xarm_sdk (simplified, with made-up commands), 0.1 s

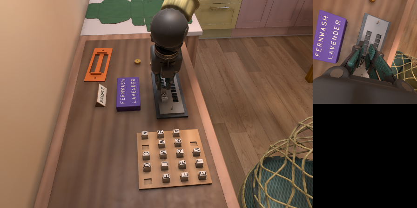R 702 12 75, 8 -34 -94, -97 -26 1, 15. Camera 630 606 555, 11 -71 -70, -99 -16 1
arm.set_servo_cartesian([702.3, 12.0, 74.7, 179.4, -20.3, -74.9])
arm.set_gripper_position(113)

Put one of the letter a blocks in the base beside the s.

arm.set_servo_cartesian([701.3, 12.5, 71.5, 179.5, -20.2, -74.9])
arm.set_gripper_position(76)
